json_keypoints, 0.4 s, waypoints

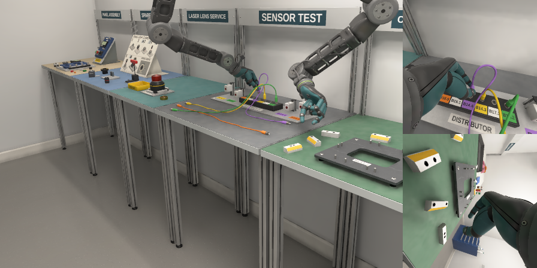R 0 -248 97, -79 17 -59, -22 -98 0, 15, tips 15 26 124, 15 68 125, 7 43 74, -10 40 66. L 451 89 93, 1 -59 -81, -100 -3 1, 0, tips 15 -36 124, 16 -58 127, 7 -45 62, -10 -44 55. Base. Camera -1339 -510 539, 84 43 -34, 44 -90 -6
{"right": {"points": [94.5, -268.9, 167.6, 3.6, -230.8, 96.9, -4.0, -265.3, 96.9], "thumb": [14.9, 25.5, 124.4], "index": [15.1, 68.0, 125.3], "middle": [6.7, 43.5, 74.2], "ring": [-9.7, 40.2, 66.1]}, "left": {"points": [449.6, 159.2, 190.2, 440.9, 88.2, 93.4, 461.0, 88.8, 93.2], "thumb": [15.1, -36.2, 124.3], "index": [15.6, -58.0, 126.8], "middle": [6.6, -44.7, 62.3], "ring": [-9.9, -43.6, 55.4]}, "base": [0.0, 0.0, 0.000]}

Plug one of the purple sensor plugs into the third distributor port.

{"right": {"points": [94.7, -268.9, 167.6, 3.9, -230.7, 96.8, -3.7, -265.1, 96.8], "thumb": [14.9, 25.7, 124.4], "index": [14.9, 67.7, 125.2], "middle": [6.6, 43.6, 74.4], "ring": [-9.7, 40.2, 66.2]}, "left": {"points": [449.6, 159.7, 181.0, 441.8, 87.9, 84.7, 461.8, 88.5, 84.7], "thumb": [16.2, -48.3, 120.3], "index": [17.7, -44.6, 121.5], "ring": [-9.8, -43.7, 55.4]}, "base": [0.1, 0.2, 0.000]}
